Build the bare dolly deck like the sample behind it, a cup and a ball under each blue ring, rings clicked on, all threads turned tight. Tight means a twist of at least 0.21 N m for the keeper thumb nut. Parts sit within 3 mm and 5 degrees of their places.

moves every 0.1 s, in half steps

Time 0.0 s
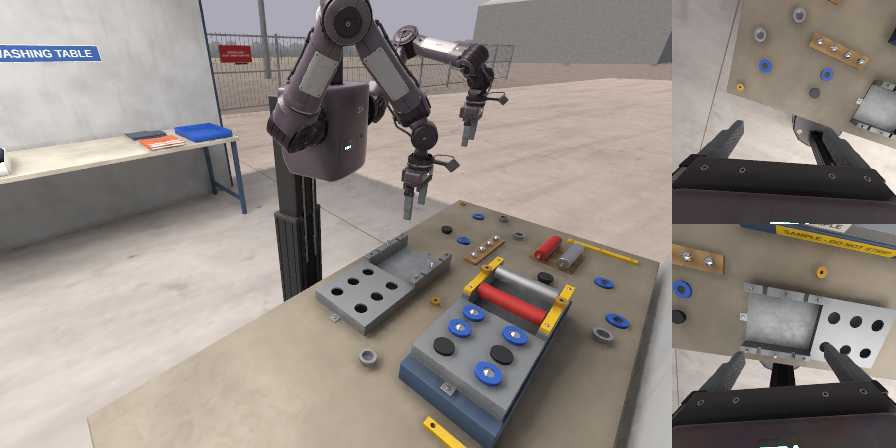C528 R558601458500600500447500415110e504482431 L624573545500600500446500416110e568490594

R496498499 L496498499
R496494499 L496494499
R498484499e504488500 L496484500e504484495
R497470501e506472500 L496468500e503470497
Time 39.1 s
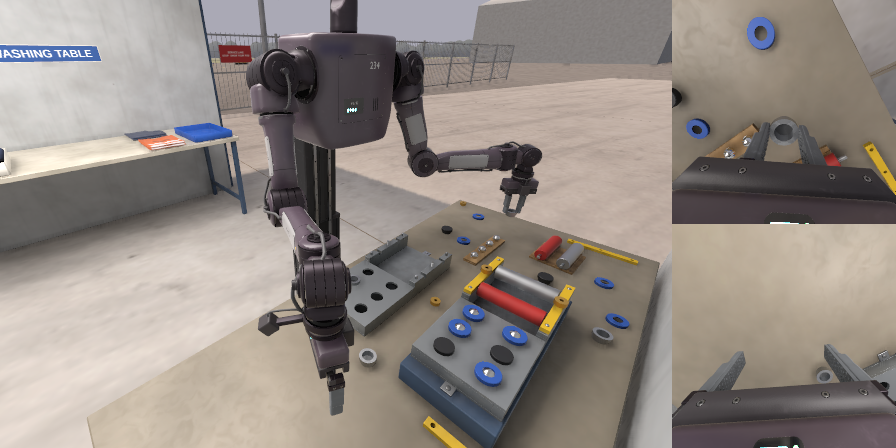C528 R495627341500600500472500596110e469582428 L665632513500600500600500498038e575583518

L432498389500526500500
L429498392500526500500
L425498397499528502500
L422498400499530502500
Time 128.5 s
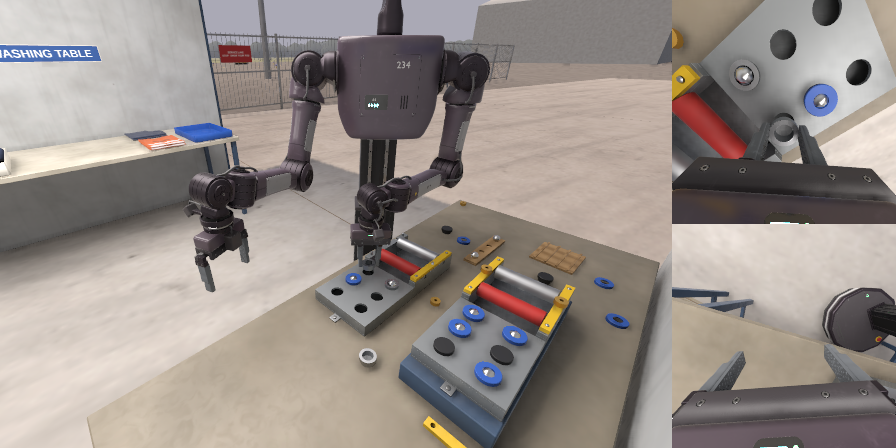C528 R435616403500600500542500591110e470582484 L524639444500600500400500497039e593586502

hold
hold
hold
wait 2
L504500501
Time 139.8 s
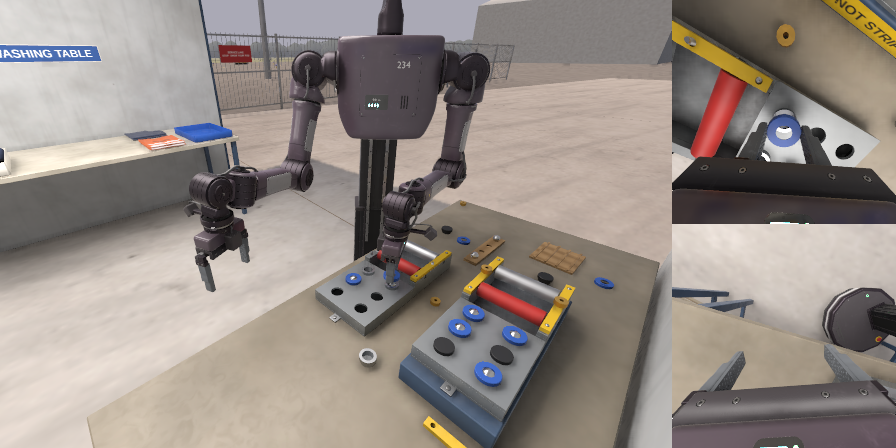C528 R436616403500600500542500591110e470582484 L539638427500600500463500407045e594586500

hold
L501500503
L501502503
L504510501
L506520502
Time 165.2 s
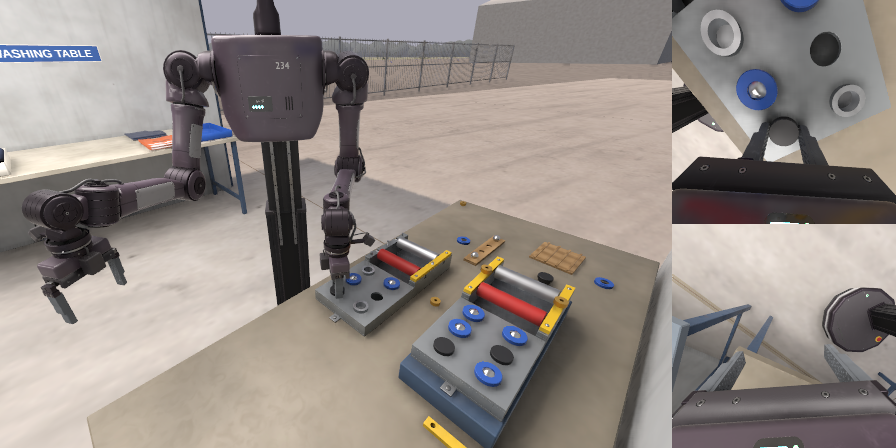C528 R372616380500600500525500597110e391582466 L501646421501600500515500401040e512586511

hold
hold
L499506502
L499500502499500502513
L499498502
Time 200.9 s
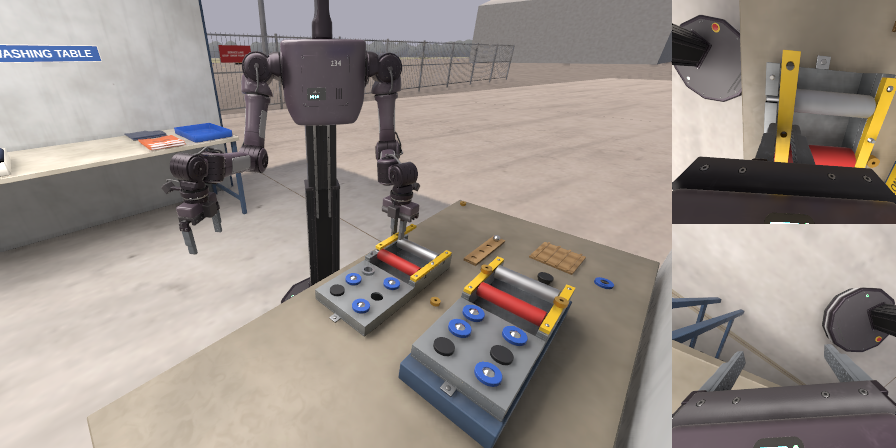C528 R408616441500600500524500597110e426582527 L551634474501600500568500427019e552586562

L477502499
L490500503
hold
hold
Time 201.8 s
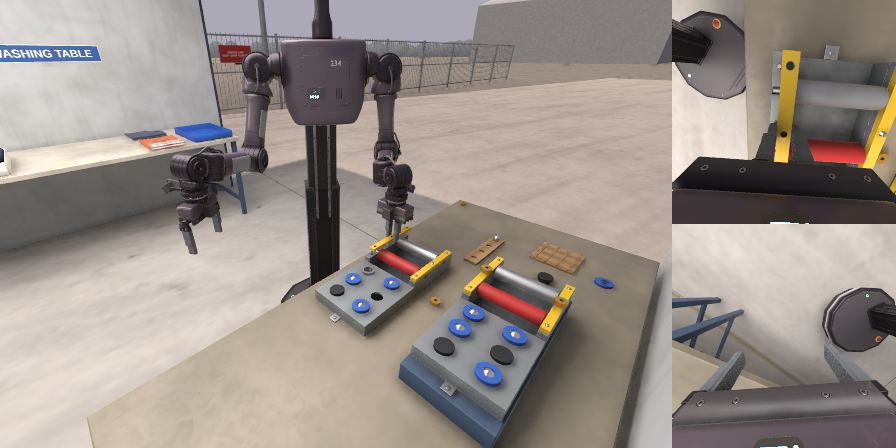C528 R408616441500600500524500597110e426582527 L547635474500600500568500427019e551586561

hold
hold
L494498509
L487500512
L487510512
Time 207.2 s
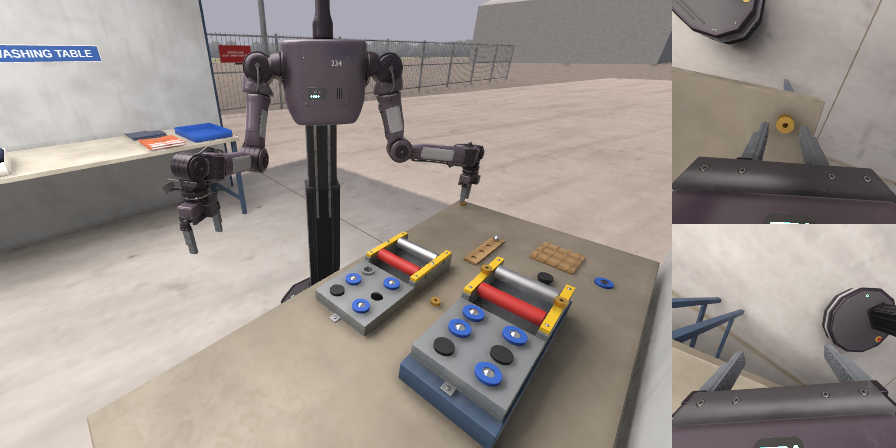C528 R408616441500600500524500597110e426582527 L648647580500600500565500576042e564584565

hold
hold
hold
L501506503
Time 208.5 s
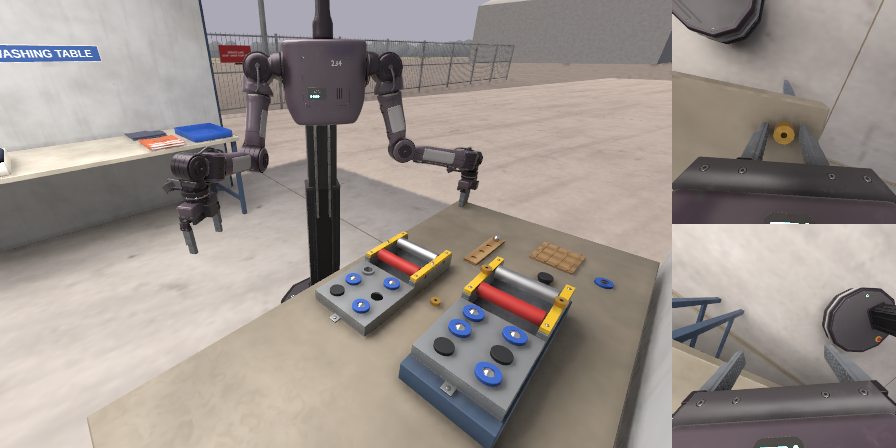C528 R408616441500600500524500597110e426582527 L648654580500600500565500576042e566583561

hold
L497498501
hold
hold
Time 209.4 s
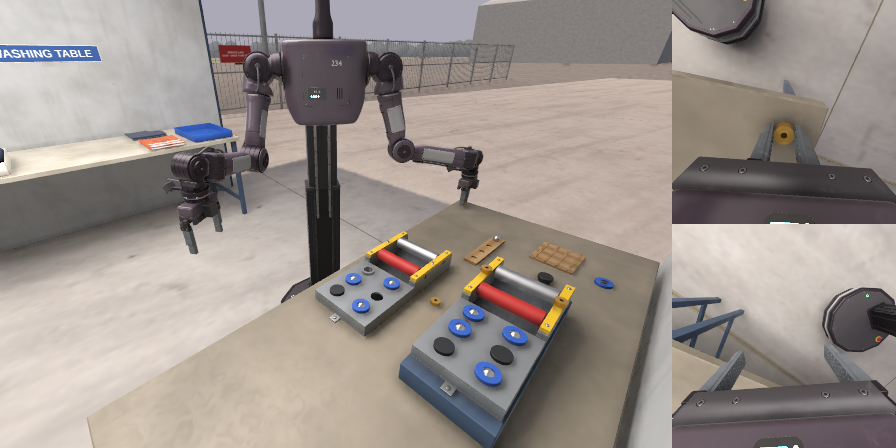C528 R408616441500600500524500597110e426582527 L648651580500600500565500576027e565583562

L483430474500510500500
L470410451500516500500
L455410424500526500500e456506566
L442422402499534502500e459502559
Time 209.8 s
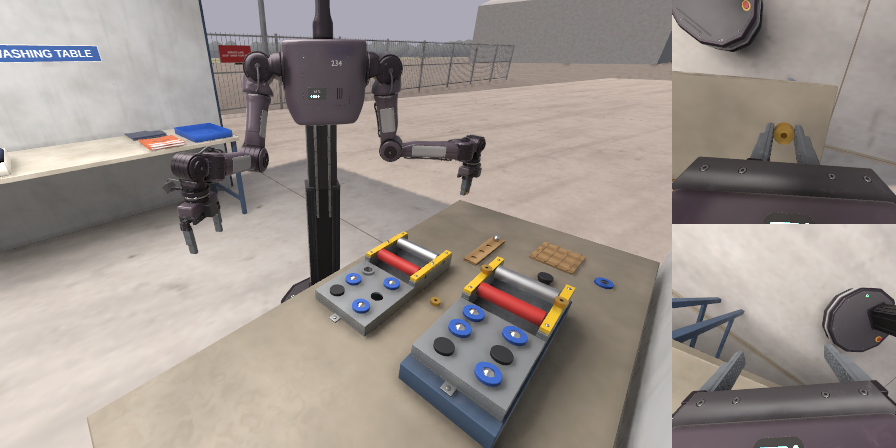C528 R408616441500600500524500597110e426582527 L641633567501600501576499565027e558585574

L433446392499540502500e468500541
L434470390499544502500
L437488389497546501500
L437498389497546501500
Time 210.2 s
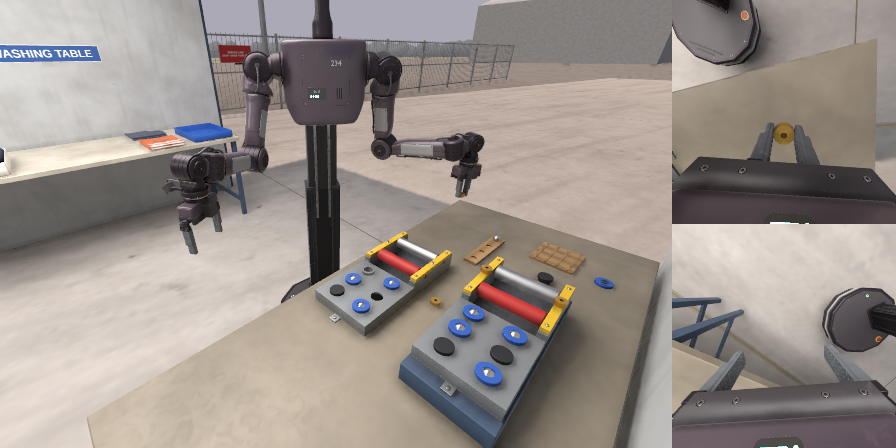C528 R408616441500600500524500597110e426582527 L627628542500600500593500537027e552585580

L437502389499548502500
L437502389500550500500
L437504389498550499500
L438506387498548499500
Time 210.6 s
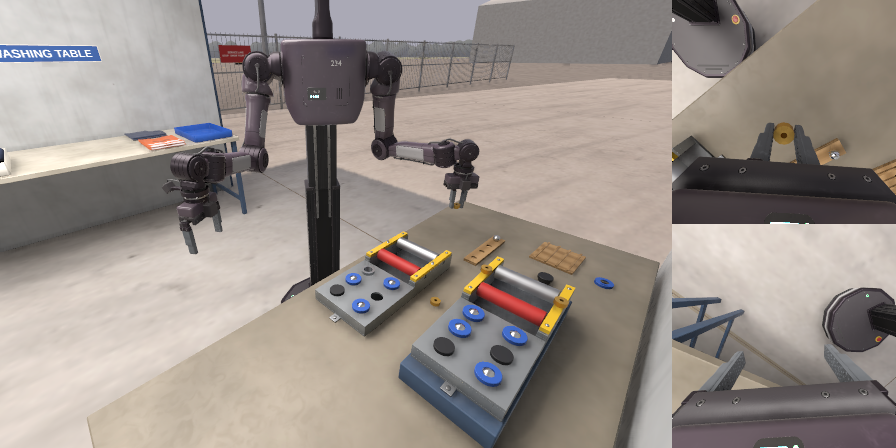C528 R408616441500600500524500597110e426582527 L613629518500600501600500501027e552585579

L439506387497548501500
L439506389497546501500
L439506389500544500500
L439506389500542500500
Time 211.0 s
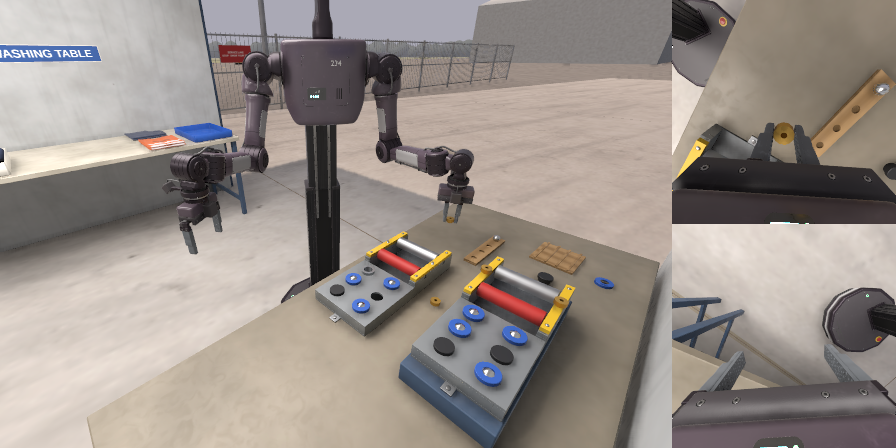C528 R408616441500600500524500597110e426582527 L600631493500600501594500467027e555586569

L439506389498540499500
L437506389497538501500
L437504389497536501500
L438502391498532499500
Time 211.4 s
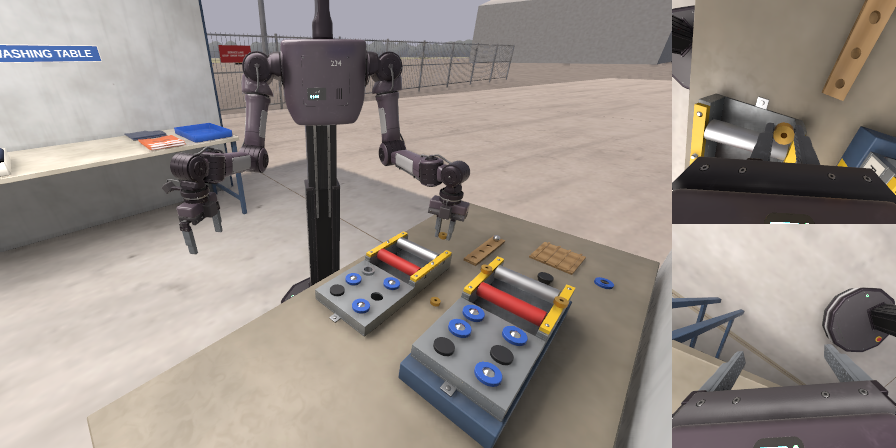C528 R408616441500600500524500597110e426582527 L586632468500600500582500442027e556584553

L442502397498528499500
L448502408499524502500
L457500425497520501500
L465498441498514499500
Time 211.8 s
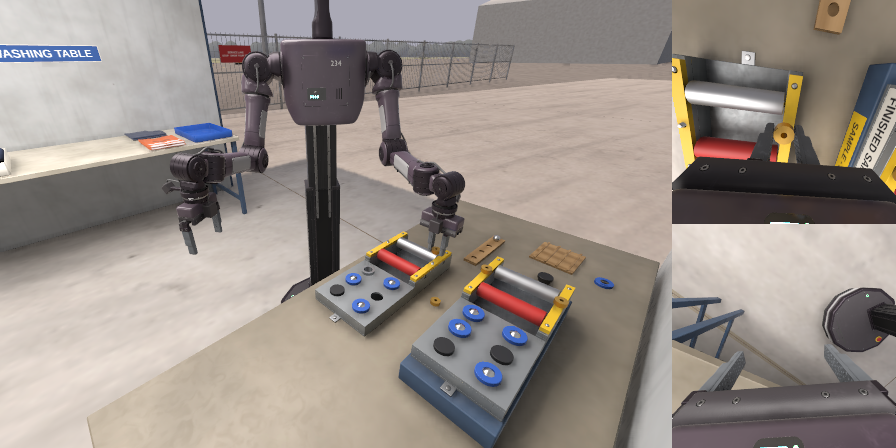C528 R408616441500600500524500597110e426582527 L577633450500600500571500430027e553579537

L478498463498508499500
L487498480500506500500
L497500492
L501498498
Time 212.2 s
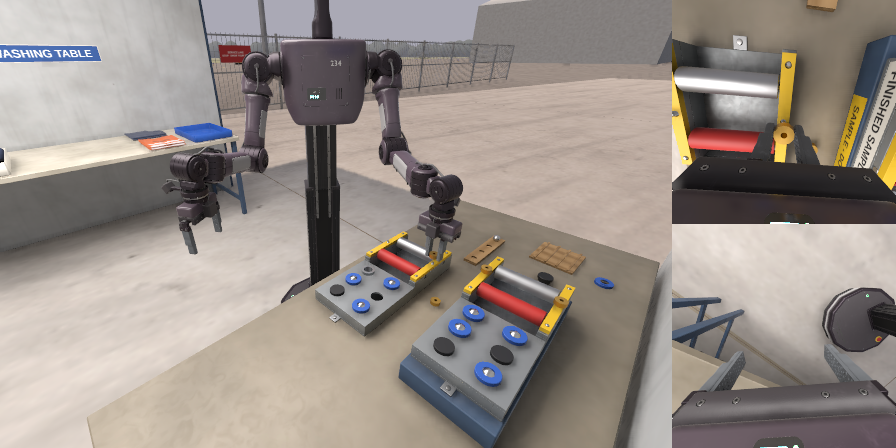C528 R408616441500600500524500597110e426582527 L573633444500600501568500427027e553576531

hold
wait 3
L502498505
hold
L503498503
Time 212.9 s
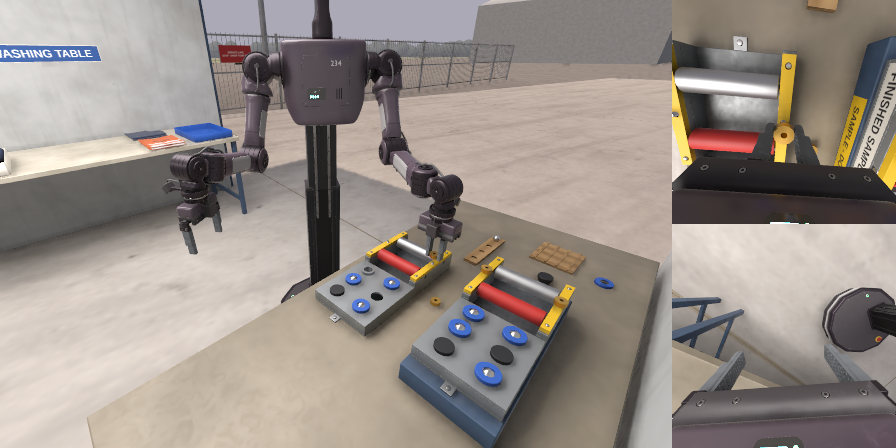C528 R408616441500600500524500597110e426582527 L574633444500600501568500427027e553577531

hold
L501498503
L501500503
L500508504
L499514504497500501500
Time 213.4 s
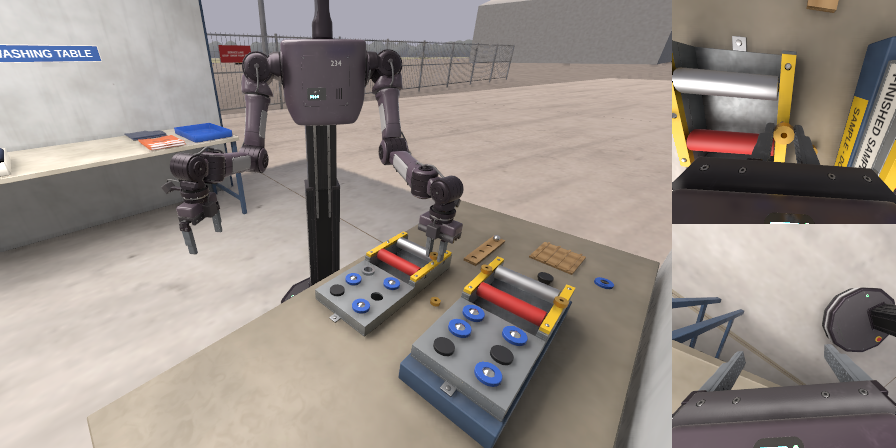C528 R408616441500600500524500597110e426582527 L574635445500600500568500427027e552577531

L499514504
L499510504
L499506502
L499504502
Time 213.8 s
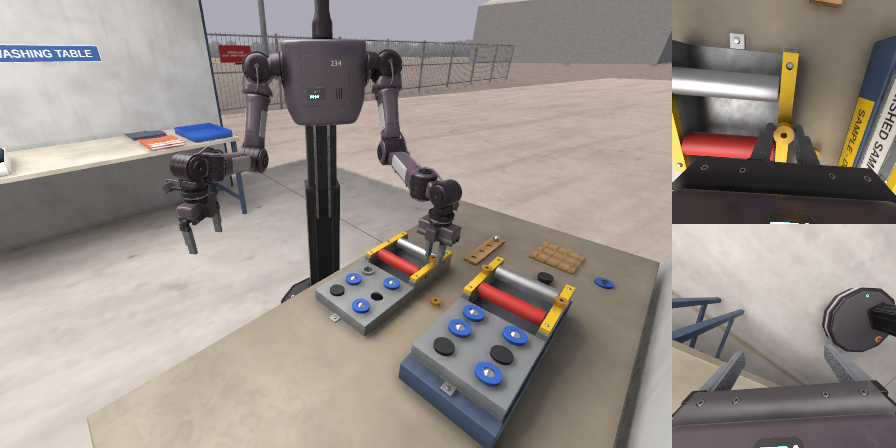C528 R408616441500600500524500597110e426582527 L573637445500600500568500427027e551577532

L501502503
L501502503
hold
hold
L501500503500546500500
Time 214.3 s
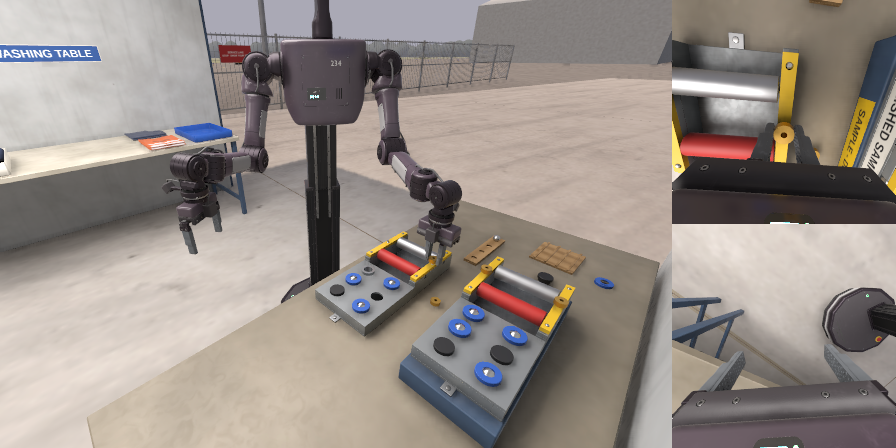C528 R408616441500600500524500597110e426582527 L574637445500600499568500427026e551577532

L501500503500592500500
L501500503500608500500
L501500503500608500500
L501500503498608499500
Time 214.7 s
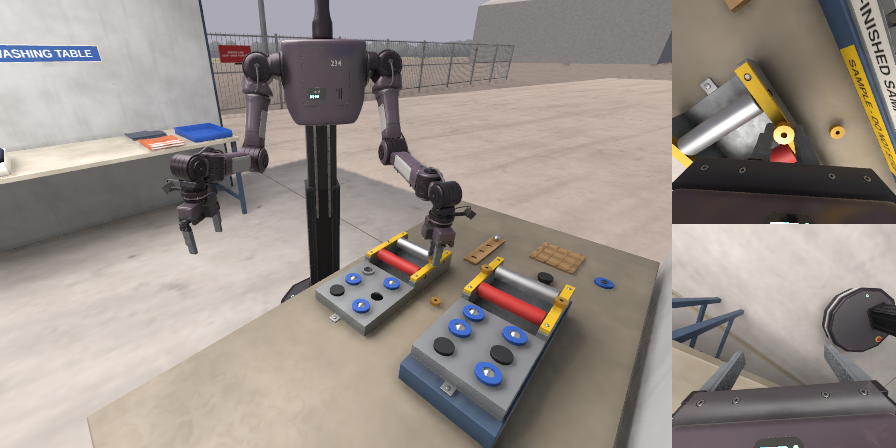C528 R408616441500600500524500597110e426582527 L574638445499600500500500400026e553577533

L501500503498608499500
L500500504500608500500
L500500504500608500500
L500500504498608499500
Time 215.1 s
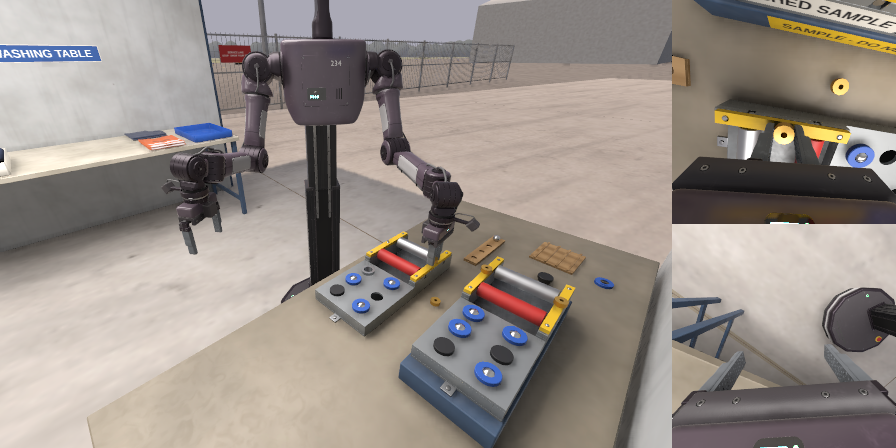C528 R408616441500600500524500597110e426582527 L573638445500600500426500433026e555577533

L500500504498608499500e524488484
L501500503500608500500
L503500503501608498500
L503500503501608498500
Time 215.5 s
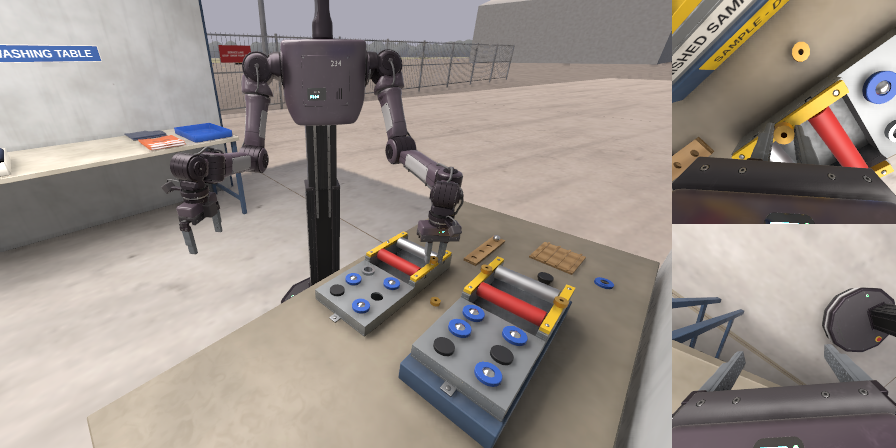C528 R408616441500600500524500597110e426582527 L573638445500600500400500508026e559575530

L503500503501608498500
L503498503498608499500
L503498503498608499500
L503498503499608497500
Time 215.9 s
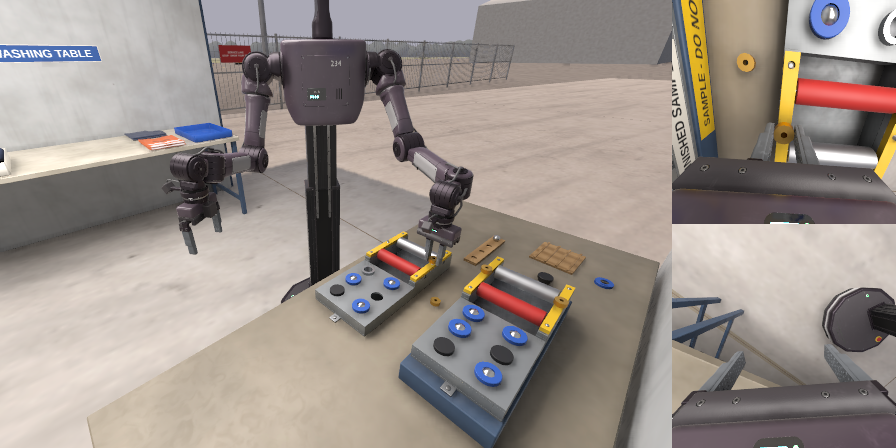C528 R408616441500600500524500597110e426582527 L573638445499600500439500579026e566571526

L503498503499608497500
L502498501499608497500
L502498501499608497500
L502498501498608499500
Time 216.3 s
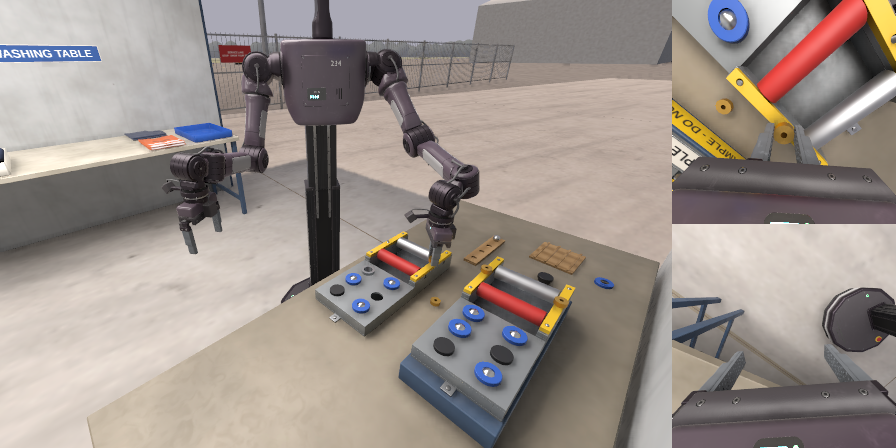C528 R408616441500600500524500597110e426582527 L573638445500600500516500599026e573565522

L502498501500600500500
L504492501498562499500
L504488501498522499500
hold
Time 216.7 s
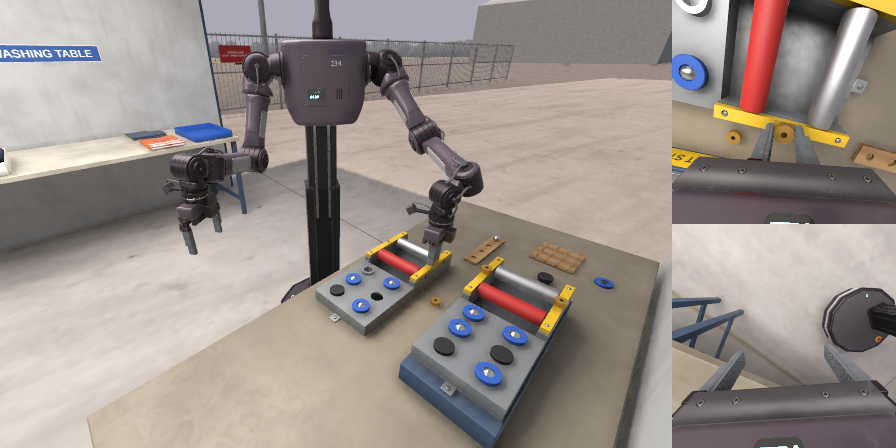C528 R408616441500600500524500597110e426582527 L573638445500600500561500579026e576562521

hold
hold
L501492503498540499500
L501498503498582499500e506486490
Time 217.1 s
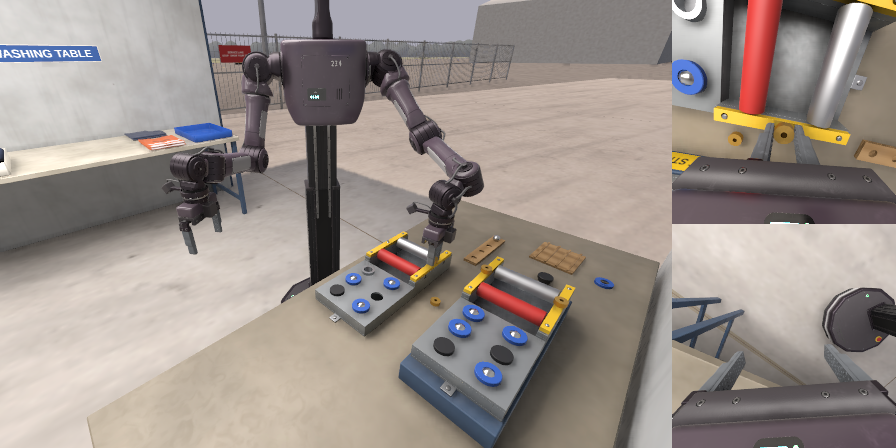C528 R408616441500600500524500597110e426582528 L573638445500600500571500571026e577561521

L501498503498598499500
L501498503500600500500
L501498503500602500500
L501498503498602499500
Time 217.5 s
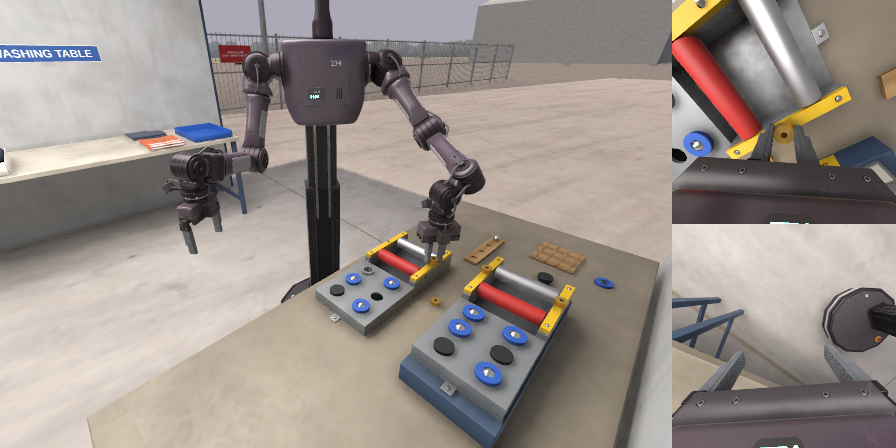C528 R408616441500600500524500597110e426582527 L573638445500600500600500503026e580558519

L501498503498600499500
L501498503501600498500
L501498503501602498500
L501498503498594499500e501490492
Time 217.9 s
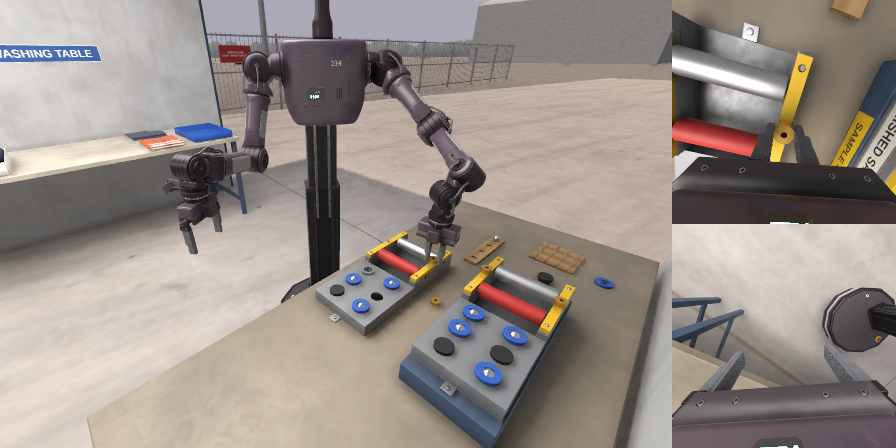C528 R408616441500600500524500597110e426582527 L574638445500600500574500433026e582554518

L501498503498558499500
hold
hold
L499498502500500500500
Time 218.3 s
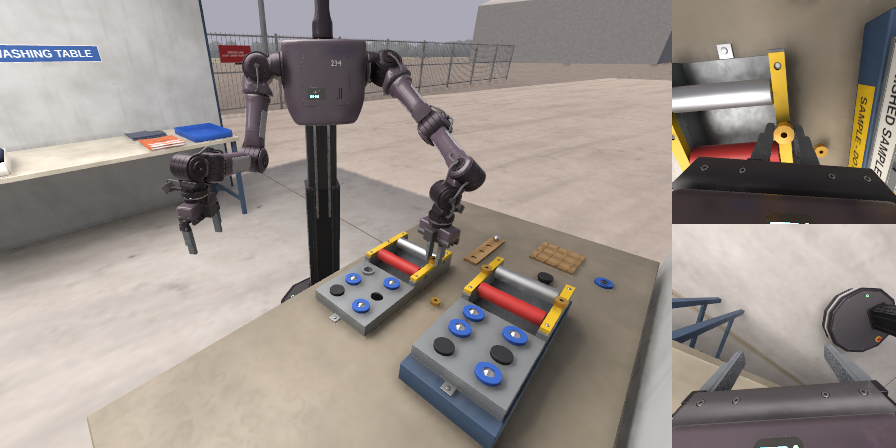C528 R408616441500600500524500597110e426582527 L574638445500600500554500416026e583554518

hold
hold
hold
hold
L500498504498500499510
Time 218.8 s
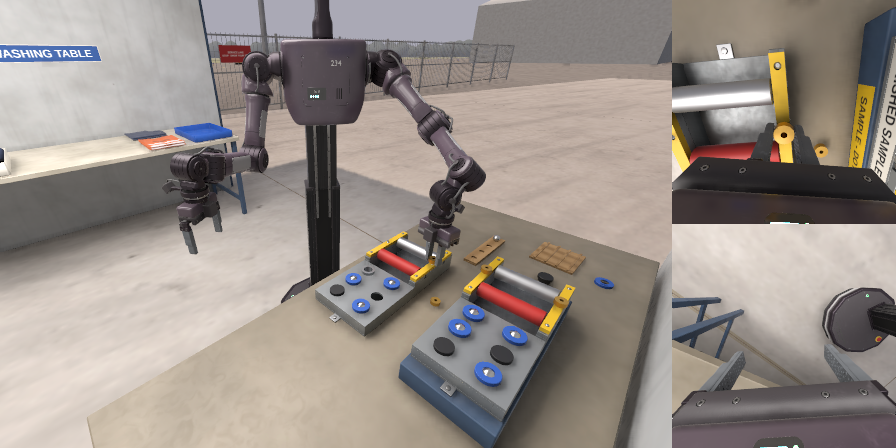C528 R408616441500600500524500597110e426582527 L574638445500600500554500416026e582553517

hold
hold
hold
L499498502500474500500
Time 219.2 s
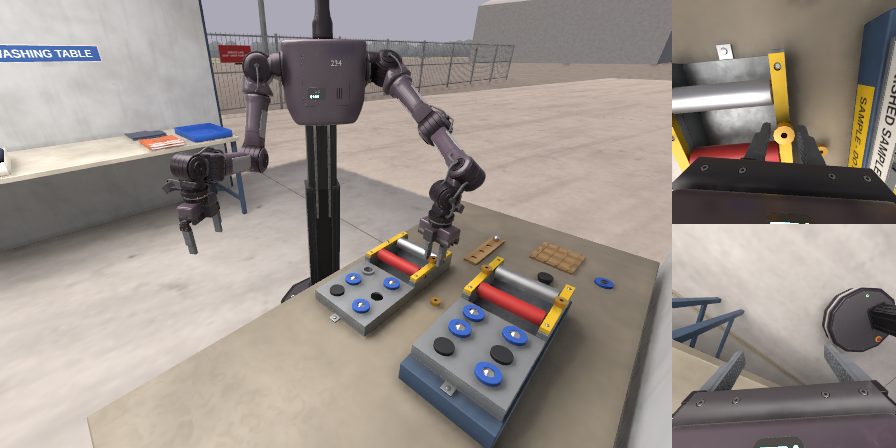C528 R408616441500600500524500597110e426582527 L574638445500600500554500416036e583554518

L499498502500428500500
L499498504500398500500
L499498504500388500500
L499498502500386500500
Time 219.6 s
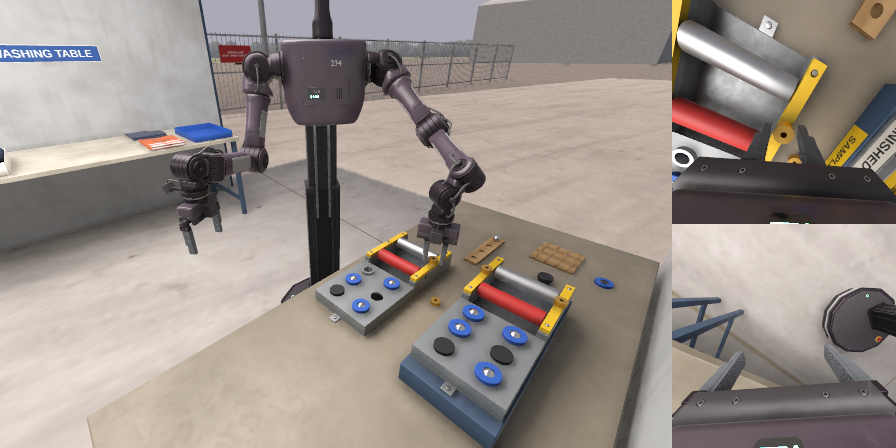C528 R408616441500600500524500597110e426582527 L574638445500600500595500468036e581556519

L499498502500386500500
L499498504500386500500e481520505
L500498504500386500500
L499498504500386500500
